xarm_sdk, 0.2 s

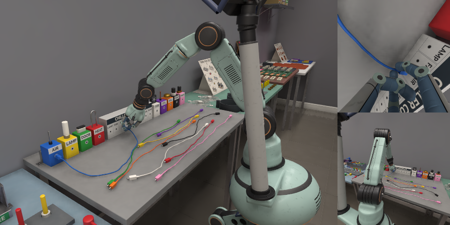R 545 119 860, 47 0 -88, 88 0 47, 19, tips 0 28 101, 10 6 147, -10 6 147. Base. Camera -253 933 1354, 53 -77 -34, -82 -57 1
arm.set_servo_cartesian([545.3, 118.6, 859.5, 151.7, -0.2, 90.0])
arm.set_gripper_position(111)
arm.move_thumb(0.0, 28.0, 100.7)
arm.move_index(10.3, 6.1, 146.5)
arm.move_middle(-10.2, 5.8, 146.5)
base.move(0.0, 0.0, 0.0)

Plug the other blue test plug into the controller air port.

arm.set_servo_cartesian([547.3, 118.2, 859.5, 151.8, -0.1, 90.1])
arm.set_gripper_position(108)
arm.move_thumb(0.0, 27.9, 100.4)
arm.move_index(10.5, 6.3, 146.3)
arm.move_middle(-9.9, 5.7, 146.5)
